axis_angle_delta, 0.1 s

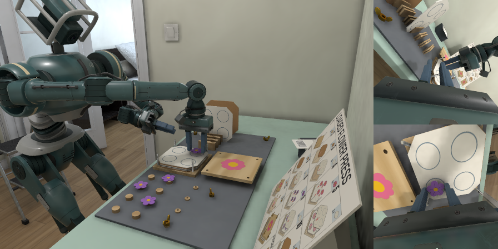R 589 24 817, -1 1 -100, -100 0 1, 43. L 449 103 843, 97 8 -22, 21 -67 71, 19. Base. Camera 959 -818 1232, -41 85 -33, 91 42 -4

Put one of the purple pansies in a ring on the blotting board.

right position: 0.0 0.0 -0.5; rotation: 0.22 -0.97 -0.11 0.1; gripper: 4.1
left position: 0.6 2.1 -0.1; rotation: 0.96 -0.20 -0.17 8.9
base: 0.0 0.0 0.0
